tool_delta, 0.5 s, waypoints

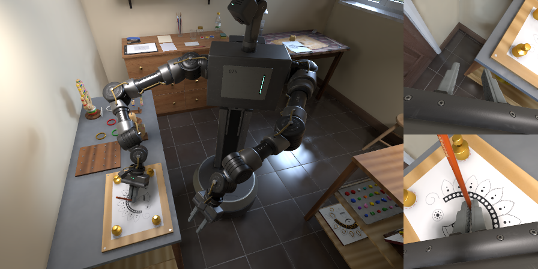R -298 846 442, -17 76 -63, -97 0 26, 5. L -13 783 311, -47 80 -37, -62 0 79, 42. Base. Camera 883, 1 70 71, 100 -1 0

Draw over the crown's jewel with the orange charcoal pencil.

R499511496500499500495 L500500500 B500500500
